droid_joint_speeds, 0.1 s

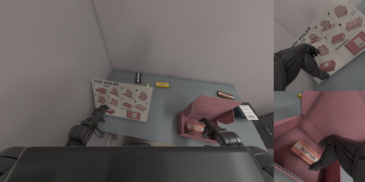R joints -50 37 22 114 27 -36 20, 268 -448 75, 0 -5 -100, 98 -22 1, 71, tips 12 -2 105, 18 81 106, 3 81 105, -11 81 102, -23 79 90. L joints -40 13 2 139 15 -45 -4, 325 198 163, 27 -6 -96, -94 20 -28, 70, tips 12 2 104, 17 -80 106, 3 -81 106, -11 -81 102, -23 -79 90. Torso joints 928. Base. Head 0 56. Camera 121 -2 736, 56 0 -83, 0 -100 0

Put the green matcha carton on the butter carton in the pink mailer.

[-0.20, -0.73, -0.26, 0.77, -1.21, -0.16, -0.18, 0.13, 0.000, 0.000, 0.000, 0.000, 0.000, 0.000, 0.000, 0.000, 0.000, 0.000, 0.000, 0.000, 0.000, 0.000, 0.000, 0.01, 0.00, 0.00, 0.00, 0.00, -0.01, 0.00, 0.14, 0.000, 0.000, 0.000, 0.000, 0.000, 0.000, 0.000, 0.000, 0.000, 0.000, 0.000, 0.000, 0.000, 0.000, 0.000, 0.000, 0.000, 0.000, 0.00, 0.00, 0.00]
